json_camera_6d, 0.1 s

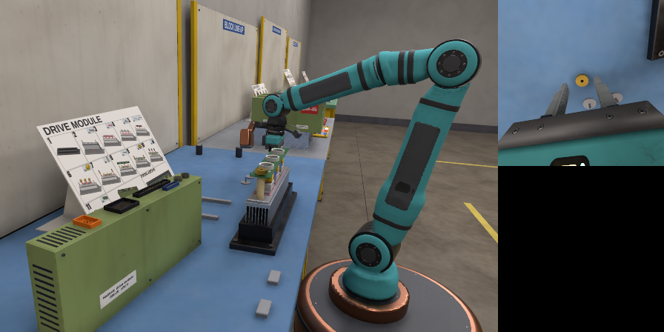R 91 0 1345, -4 96 28, -28 26 -92, 47. Camera 433, 4 -96 -28
{"arm": {"position": [0.091, 0.000, 1.345], "rotation": [0.958, 0.119, -0.260, -0.283, 0.258, -0.924], "gripper": 0.047}}

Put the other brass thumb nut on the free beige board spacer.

{"arm": {"position": [0.085, 0.010, 1.348], "rotation": [0.963, 0.114, -0.244, -0.266, 0.260, -0.928], "gripper": 0.047}}
